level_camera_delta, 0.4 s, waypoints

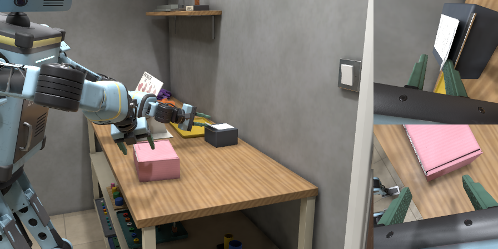R -168 430 1273, 17 81 56, 98 -19 -2, 84. L 80 468 1754, 89 27 38, -25 96 -11, 28. Base. Camera 572, 0 27 96, 100 2 0

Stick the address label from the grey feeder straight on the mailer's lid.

R500500500500500500500 L514499486 B500500500
